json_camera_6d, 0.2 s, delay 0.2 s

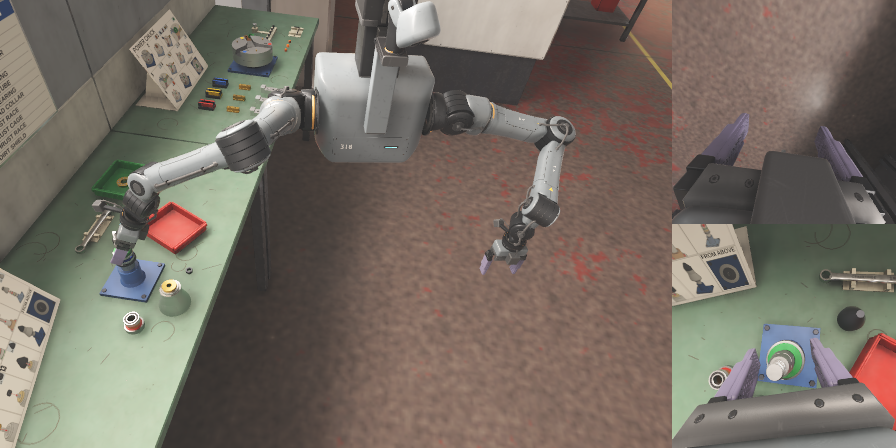R -604 71 1249, -54 62 57, -14 -73 67, 70. L 536 148 1474, -8 69 72, -99 1 -12, 94. Base. Camera 2043, 8 -69 -72
{"right": {"position": [-0.604, 0.071, 1.249], "rotation": [-0.831, -0.286, -0.478, -0.136, -0.727, 0.673], "gripper": 0.070}, "left": {"position": [0.536, 0.148, 1.474], "rotation": [0.088, 0.726, -0.682, -0.993, 0.011, -0.117], "gripper": 0.094}, "base": [0.000, 0.000, 0.000]}

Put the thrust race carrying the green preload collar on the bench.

{"right": {"position": [-0.604, 0.070, 1.249], "rotation": [-0.831, -0.286, -0.478, -0.136, -0.727, 0.673], "gripper": 0.030}, "left": {"position": [0.536, 0.148, 1.474], "rotation": [0.088, 0.726, -0.682, -0.993, 0.011, -0.117], "gripper": 0.094}, "base": [0.000, 0.000, 0.000]}
